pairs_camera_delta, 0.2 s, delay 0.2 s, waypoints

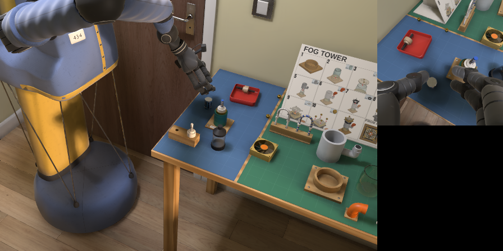R 76 -163 1607, 57 62 54, -4 67 -74, 42, tips 0 -33 177, 15 32 178, -15 32 178. Base. Camera 1059, 4 -76 -65

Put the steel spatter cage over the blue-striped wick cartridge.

position x=-17 y=+21 z=+44 rotation rx=-0.7 ry=+5.3 rz=-13.6 grip=+1 thumb thumb_x=+0 thumb_y=+0 thumb_z=+0 index index_x=+0 index_y=+0 index_z=+0 | base forward=+0 left=+0 turn_left=+0.0
